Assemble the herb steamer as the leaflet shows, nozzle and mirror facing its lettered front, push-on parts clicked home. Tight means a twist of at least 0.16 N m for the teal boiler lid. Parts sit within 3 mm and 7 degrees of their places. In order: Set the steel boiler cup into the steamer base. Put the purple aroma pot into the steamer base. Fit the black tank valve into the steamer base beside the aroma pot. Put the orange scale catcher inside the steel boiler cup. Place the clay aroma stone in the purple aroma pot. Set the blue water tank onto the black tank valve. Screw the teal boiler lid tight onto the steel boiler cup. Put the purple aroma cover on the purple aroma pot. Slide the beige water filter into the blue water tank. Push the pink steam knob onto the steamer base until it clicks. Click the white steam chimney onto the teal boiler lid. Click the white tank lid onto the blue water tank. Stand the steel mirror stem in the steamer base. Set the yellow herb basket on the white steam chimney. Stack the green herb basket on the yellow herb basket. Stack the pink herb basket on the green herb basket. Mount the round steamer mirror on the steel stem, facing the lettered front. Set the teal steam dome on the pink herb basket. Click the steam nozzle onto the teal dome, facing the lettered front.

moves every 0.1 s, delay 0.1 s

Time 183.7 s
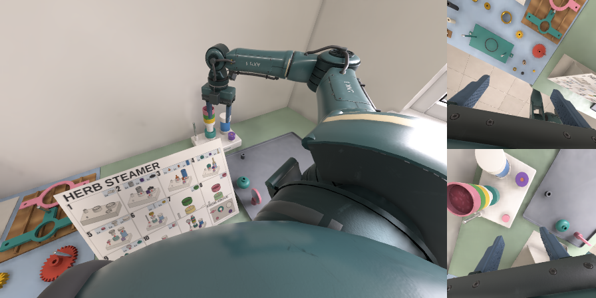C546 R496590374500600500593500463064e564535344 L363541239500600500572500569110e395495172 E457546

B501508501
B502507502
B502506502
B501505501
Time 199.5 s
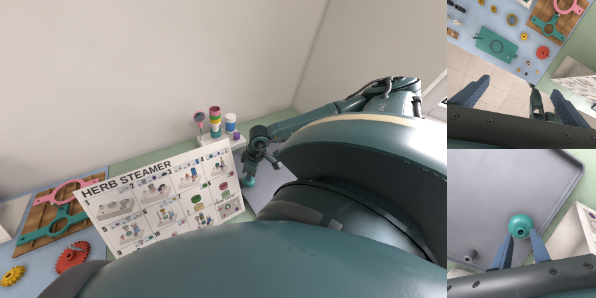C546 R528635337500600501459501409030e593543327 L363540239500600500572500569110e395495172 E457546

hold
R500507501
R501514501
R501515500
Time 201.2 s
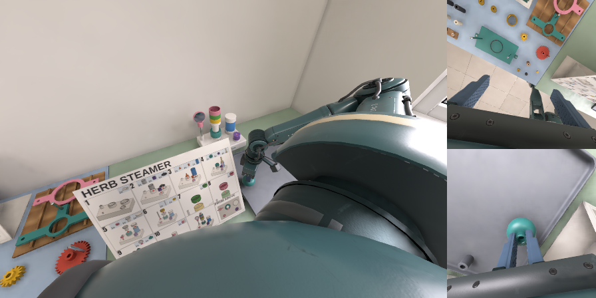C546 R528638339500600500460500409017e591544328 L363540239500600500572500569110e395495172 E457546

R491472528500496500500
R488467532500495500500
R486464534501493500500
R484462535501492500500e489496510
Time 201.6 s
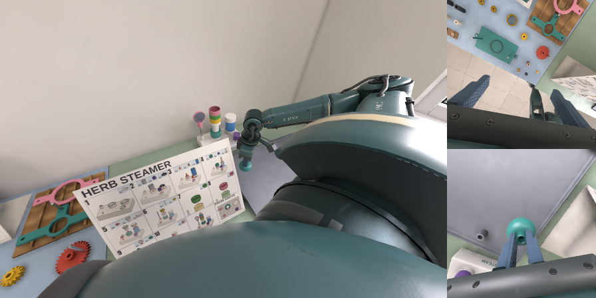C546 R524627351500600500466500406017e590544329 L363540239500600500572500569110e395495172 E457546

R483461534500493500500e485495514
R482461533500492500500e482495515
R481461532500492500500e480496514
R480460531501492500500e477495516
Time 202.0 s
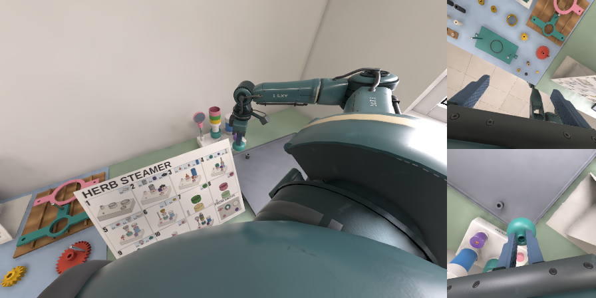C546 R515608368500600500479499402017e582542336 L363541239500600500572500569110e395496172 E457546

R479461530501492500500e475493515
R478462530500492500500e471490515
R476464531500492499500
R474468534501492499500
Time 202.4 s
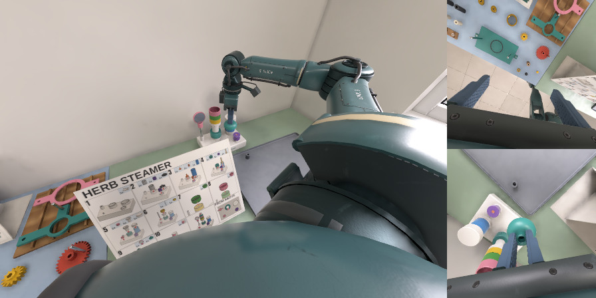C546 R506593379500600499490499401017e573539341 L363541239500600500572500569110e395495172 E457546

R473473537501493500500
R474484539501494500500
R476495539501495500500
R482501532501496500500
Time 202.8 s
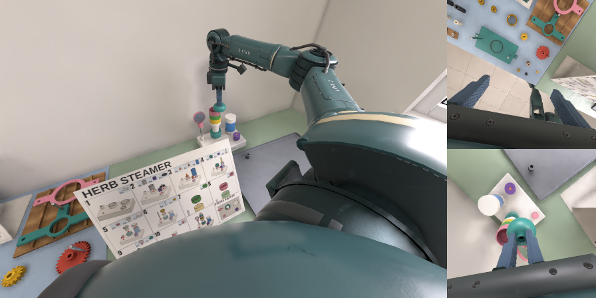C546 R493583398500600499501499400017e548535348 L363541239500600500572500569110e395496172 E457546

R488503523501497500500
R494503513
hold
hold
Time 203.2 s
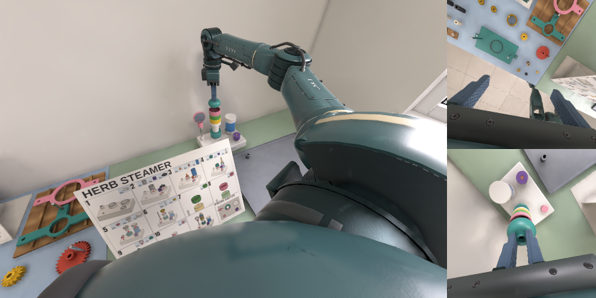C546 R490584404500600500504500400017e540535348 L363541239500600500572500569110e395496172 E457546

hold
hold
R500507500
R500514500499500499500
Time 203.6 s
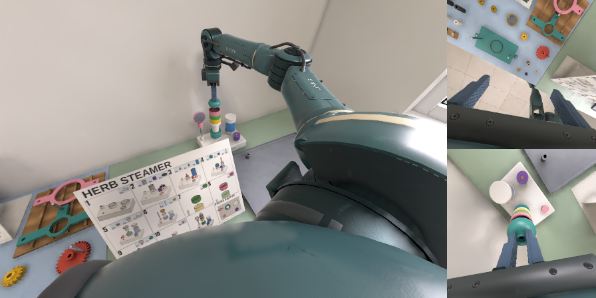C546 R490584404500600500504500400017e540535348 L363541239500600500572500569110e395496172 E457546

R500514500
R499511500
R500508500
R500507500
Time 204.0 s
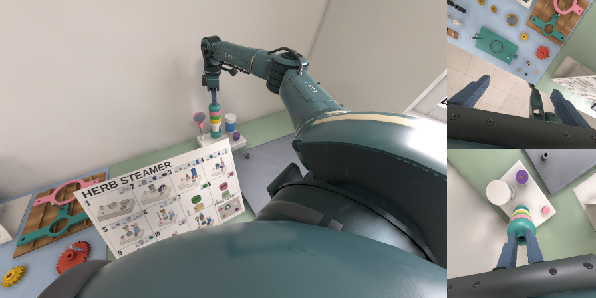C546 R490590404501600499504499400017e539538349 L363541239500600500572500569110e395496172 E457546

hold
hold
R500501500500500500510
R500499500500500500509
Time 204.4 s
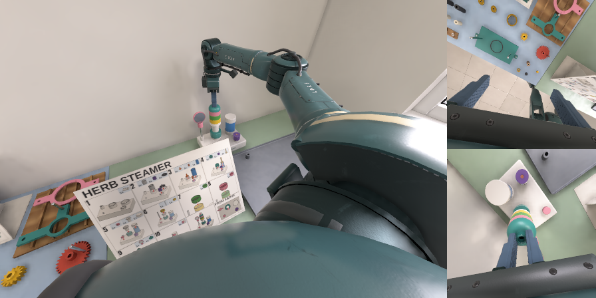C546 R490591404501600500504500400017e539538349 L363541239500600500572500569110e395496172 E457546

R501492500
R502485499500500501500
R510484495
R520488491500499500500
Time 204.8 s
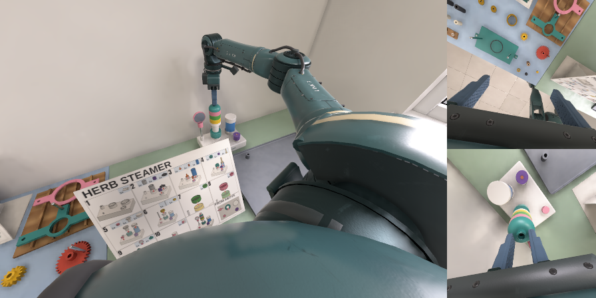C546 R492586403500600500504500400026e543536348 L363541239500600500572500569110e396496172 E457546

R533493486500498500500
R543499481500498500516
R548506479500497500500
R548511478500497500500
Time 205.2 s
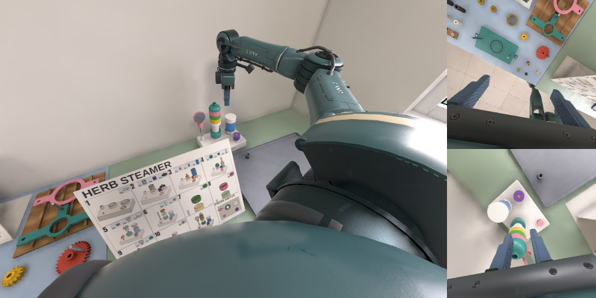C546 R506585397500600500507500400036e557536346 L363541239500600500572500569110e395496172 E457546

R548515478500497500500
R548517479499497500500
R546518480499496500500
R546520480500496500500
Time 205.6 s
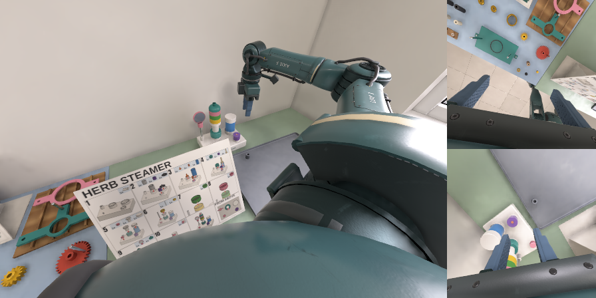C546 R527591387500600500512500401042e579540337 L363541239500600500572500569110e395496172 E457546

R546522480500496500500
R545523480499496500500
R544523480499496499500e528503469
R544523481500496499500e526504468 Le500502501
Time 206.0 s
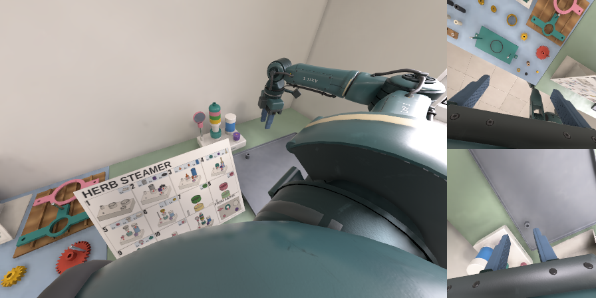C546 R547601378500600500518500402042e595541324 L363541239500600500572500569110e395495172 E457546

R545524481500496500500e522502467
R545525481500496500500e519500467
R545525481500496500500e517500469
R544524482500496500500e514501470
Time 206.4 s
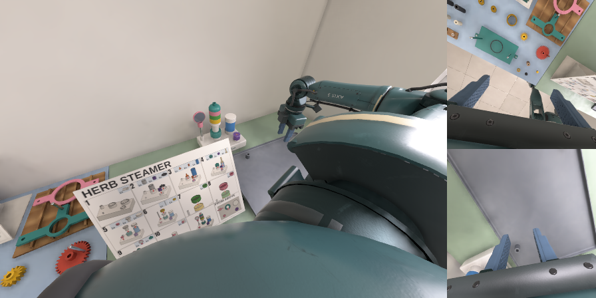C546 R567612370500600500524500403042e606542310 L363540239500600500572500569110e395496172 E457546

R546524481500496499500
R545524481500496500500
R546523481500497500500
R547522481500497499500e507501477 Le500500500
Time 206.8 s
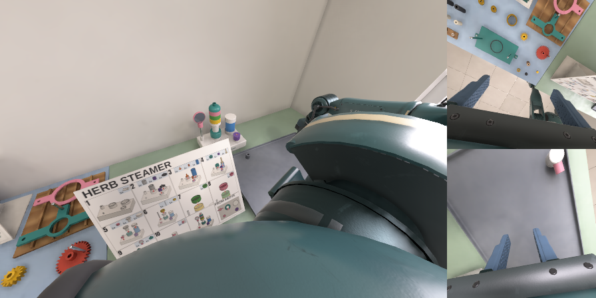C546 R590624360500600500530500405042e613541294 L363541239500600500572500569110e395496172 E457546

R546520481500497499500e506503477
R546519482500497500500e504504481
R545518482500497500500e503503484
R541516483e503505486
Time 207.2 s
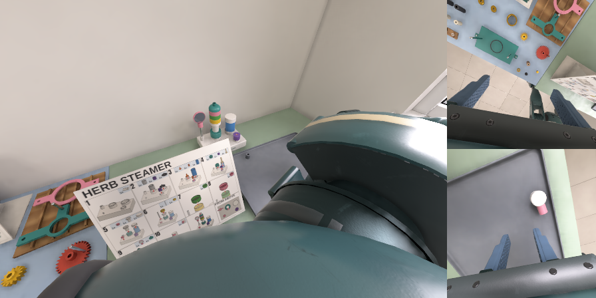C546 R608632353500600500534500406042e614543287 L363541239500600500572500569110e395496172 E457546

R533514486500499499500e502506490 Le501502501
R523509491500499499500
R512505495500499500500
hold
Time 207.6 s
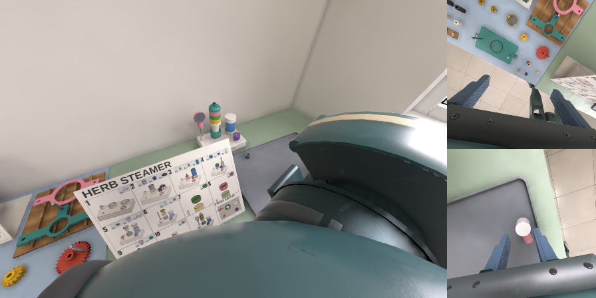C546 R620637347500600500536500407042e615545283 L363541239500600500572500569110e395495172 E457546

hold
hold
R500509500
R500519499
R500520499
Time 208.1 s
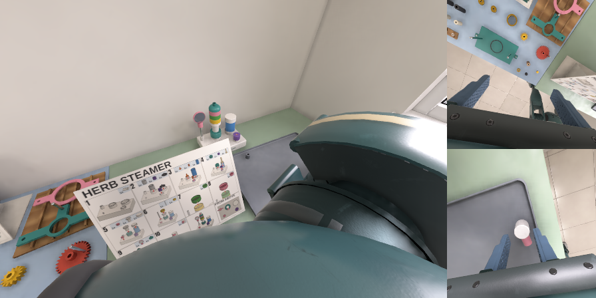C546 R621638347500600500537500407042e615545283 L363541239500600500572500569110e395495172 E457546

R500516500
R500508500
hold
R500500500
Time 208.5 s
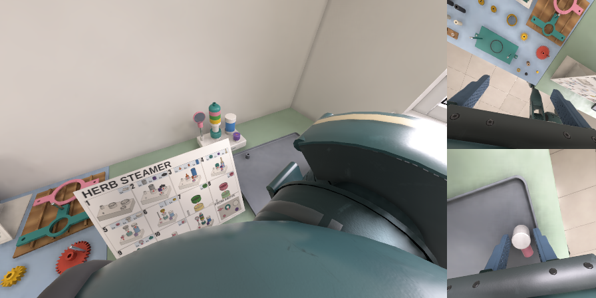C546 R620645347500600500537500407042e614548286 L363541239500600500572500569110e395495172 E457546

R500500500500500499479
hold
R500500500500500500500
hold
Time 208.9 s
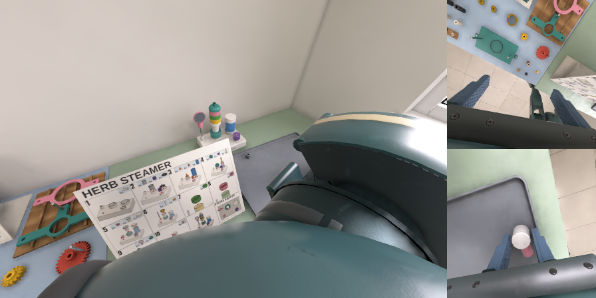C546 R620645347501600500537500407032e614547286 L363541239500600500572500569110e395495172 E457546

hold
hold
R500500500500500500492
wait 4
R495494502500499500500e500501497
R488488504500498500500e501497497
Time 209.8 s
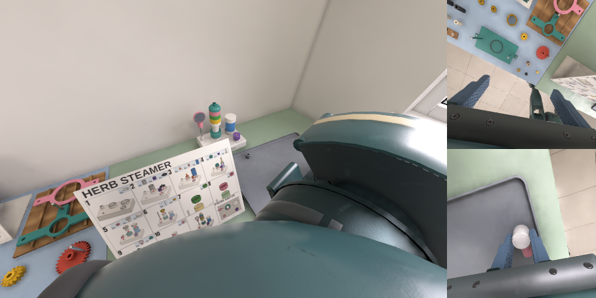C546 R620645347500600500537500407028e614548286 L363541239500600500572500569110e395496172 E457546

R478484507500495500500
R468481512500492501500
R461479516500490501500
R457478518500488500500e497494514
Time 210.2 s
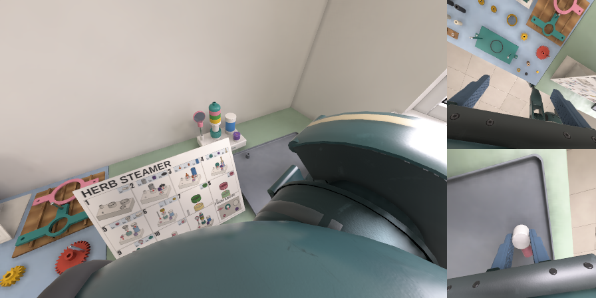C546 R609637351500600500545500411028e615544286 L363540239500600500572500569110e396495172 E457546

R455477518499487500500e496497517
R455477519500486500500e495497519
R455478519500485500500e493499523
R455478519500485500500e492500524
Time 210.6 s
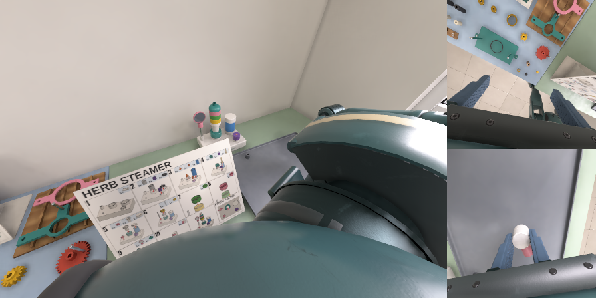C546 R590627359500600500563500422028e613543294 L363541239500600500572500569110e395496172 E457546

R456478519500484500500e490500526
R456477520500483500500e488500528
R456477520500483501500e486500529
R456477519500483501500e484500530
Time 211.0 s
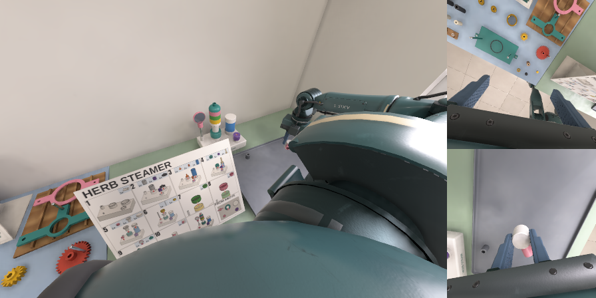C546 R570618368500600500580500440028e608543305 L363541239500600500572500569110e395495172 E457546

R456477519500482500500e481500531
R456477520500482500500
R457476520500483500500
R457477519500483500500
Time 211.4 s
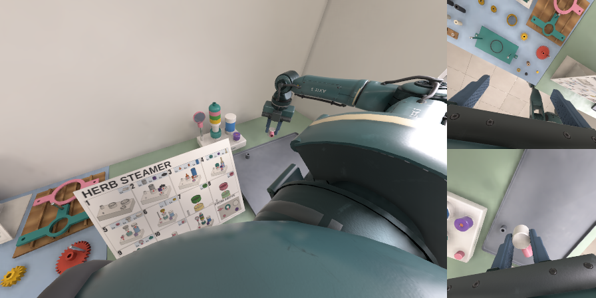C546 R551607377500600500593500463028e600542319 L363541239500600500572500569110e395495172 E457546

R457476520501483500500
R457475520501483500500
R458476519500484500500
R457476520500484500500
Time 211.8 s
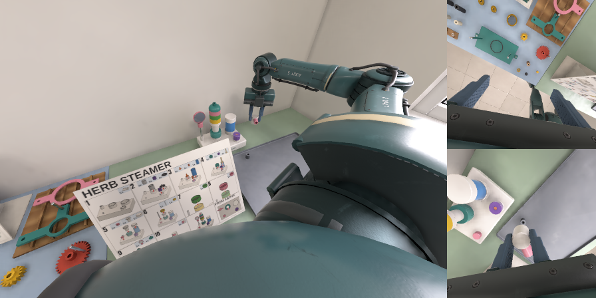C546 R532596385500600500599500489028e587541332 L363541239500600500572500569110e395495172 E457546

R457475520500484500500e460488523
R457476520500485500500
R456477520501486500500
R457480519501487500500
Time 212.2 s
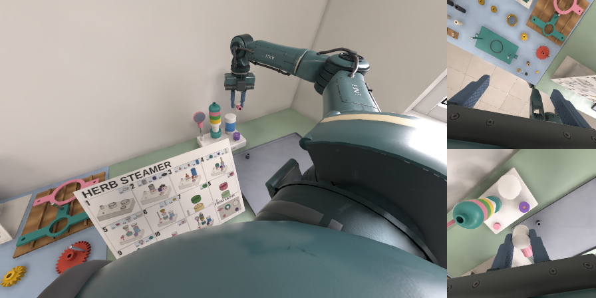C546 R513586394500600499599500512028e569536342 L363541239500600500572500569110e395495172 E457546

R457483519501489500500
R459488517500490500500
R467495513500493500500
R477501509501496500500
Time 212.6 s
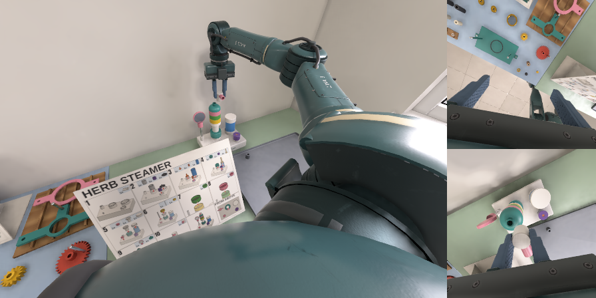C546 R494579402500600499596500529028e547533348 L363541239500600500572500569110e396495172 E457546

R488502505501498500500
hold
hold
hold
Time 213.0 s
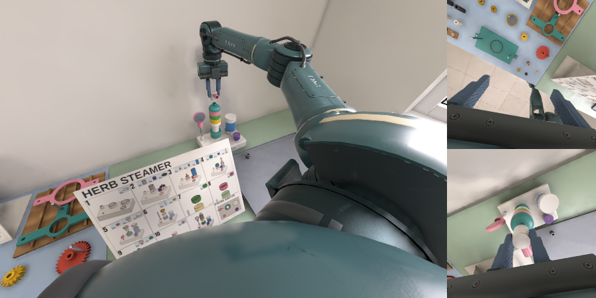C546 R490579404500600500595500531028e539532348 L363541239500600500572500569110e395495172 E457546

hold
R501506500
R501512500
R501514500
R500512500
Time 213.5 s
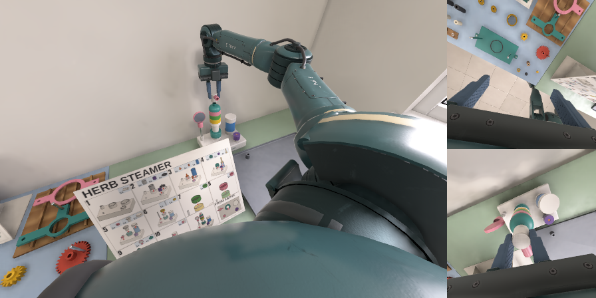C546 R490582404500600500595500531028e540533348 L363541239500600500572500569110e395495172 E457546

R500507500
hold
R500505500500500500500
hold
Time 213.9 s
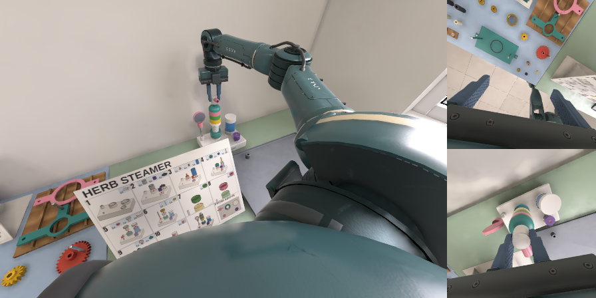C546 R490584404500600500595500531028e540534349 L363541239500600500572500569110e395496172 E457546

hold
R500501500
R500497500
hold
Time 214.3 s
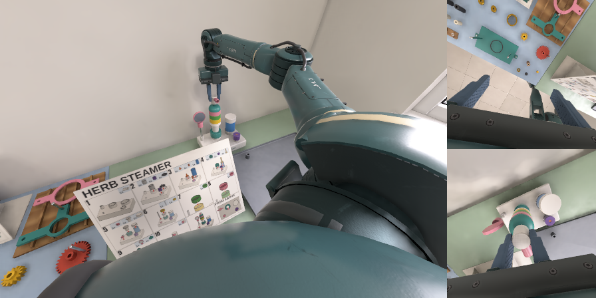C546 R490584404500600500595500531028e540534348 L363541239500600500572500569110e395495172 E457546

R500497500
hold
hold
R500501500
R500503500
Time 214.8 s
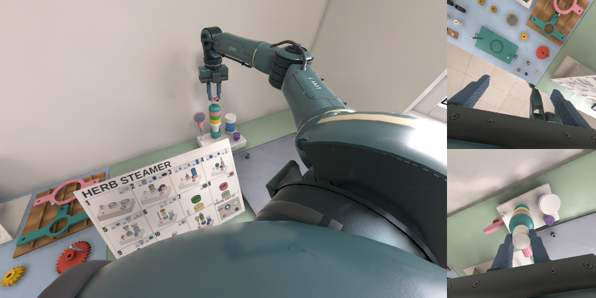C546 R490583404500600500595500531028e540534348 L363541239500600500572500569110e395495172 E457546

R500505500
R500506500
R500504500
hold
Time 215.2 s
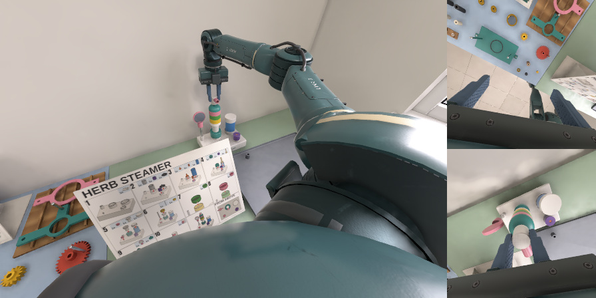C546 R490585404500600501595500531028e540535349 L363541239500600500572500569110e395495172 E457546

hold
R500509500
R500515500
R500518501
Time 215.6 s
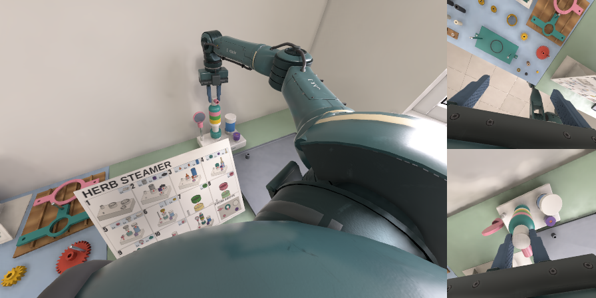C546 R490586404500600501595500531028e540535349 L363541239500600500572500569110e395496172 E457546

R500520501
R500522501
R501524501
hold
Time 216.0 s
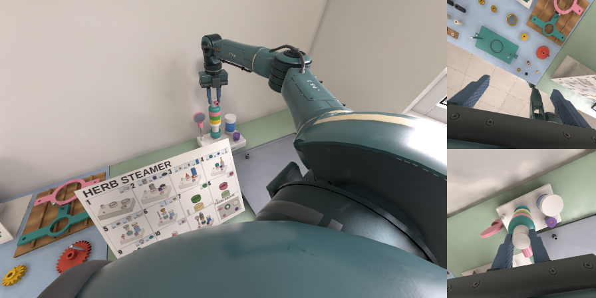C546 R489587405499600502595500531028e540536349 L363541239500600500572500569110e395496173 E457546

hold
R500521501
hold
R501519501
R501510501
R501502501498500499510
R500500500
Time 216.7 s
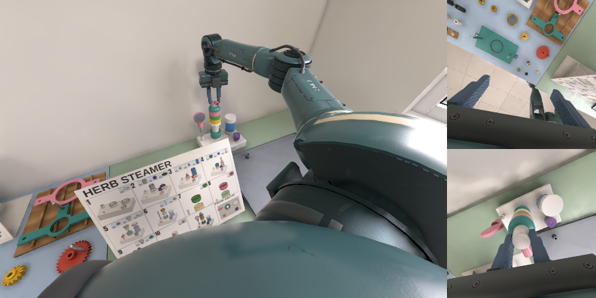C546 R490587405500600502595500531028e540536349 L363541239500600500572500569110e395496173 E457546

hold
R500498499
R500498500
R500492501
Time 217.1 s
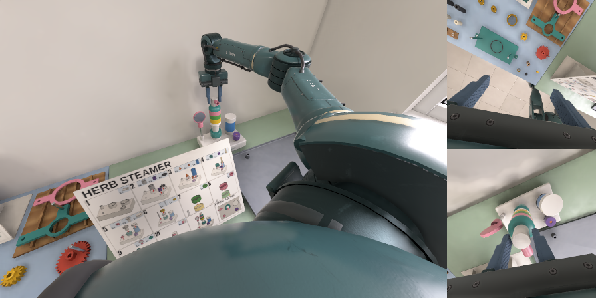C546 R490587404500600500595500531038e540536349 L363540239500600500572500569110e395495172 E457546

R500485500
R502481497
R505480493
R513482485
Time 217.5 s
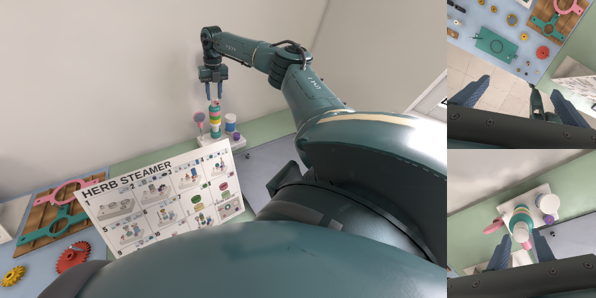C546 R490580403500600500595500531038e542533348 L363541239500600500572500569110e396495172 E457546

R520484477
R527489470e545497492
R529495466e547500489
R528501467
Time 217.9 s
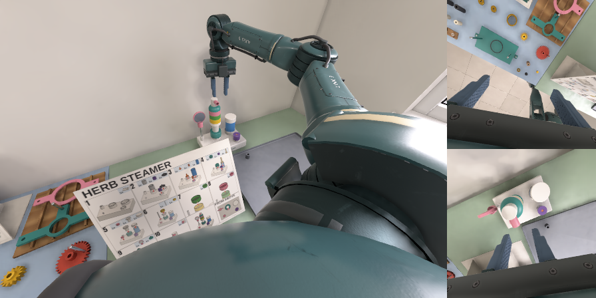C546 R498575394500600501595500531038e555532346 L363541239500600500572500569110e395495172 E457546

R525503470
R520503476
R513502483
R506501491
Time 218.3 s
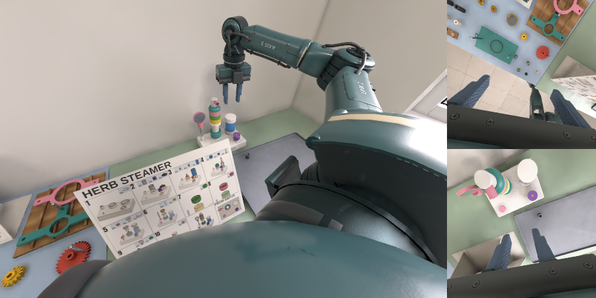C546 R509575381500600501595500531038e571534341 L363541239500600500572500569110e395496172 E457546

R502501497
hold
hold
hold
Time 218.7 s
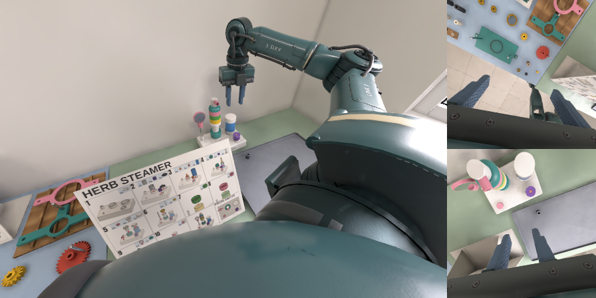C546 R511576379500600500595500531038e573535340 L363541239500600500572500569110e395496172 E457546

hold
hold
hold
hold
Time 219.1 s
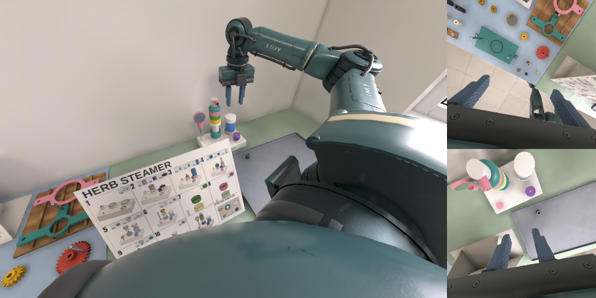C546 R511576379500600500595500531038e573535340 L363541239500600500572500569110e395496172 E457546

hold
hold
hold
hold
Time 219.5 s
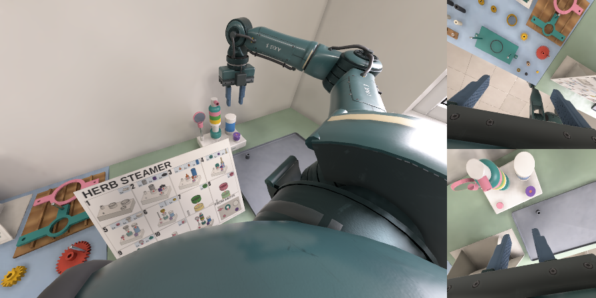C546 R511576379500600500595500531038e573535340 L363541239500600500572500569110e395496172 E457546

done
